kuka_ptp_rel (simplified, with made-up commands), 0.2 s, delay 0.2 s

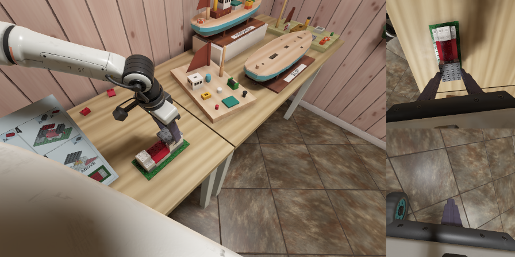R joints -16 9 10 28 -85 -3 -100, 73 -423 333, 19 -27 -94, -5 -96 26, 0. L joints 99 60 -119 118 -105 60 -136, 435 257 823, 20 -6 -98, 31 95 0, 63. Torso joints 343. Base. Head 25 52. Camera 138 32 1305, 56 26 -79, 42 -91 0

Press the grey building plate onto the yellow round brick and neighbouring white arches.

R: PTP_REL {A1 0.03, A2 0.02, A3 -0.06, A4 -0.08, A5 -0.68, A6 0.00, A7 0.75}
L: PTP_REL {A1 0.13, A2 0.09, A3 0.10, A4 0.12, A5 0.12, A6 0.17, A7 -0.04}
L: GRIP(77.7)
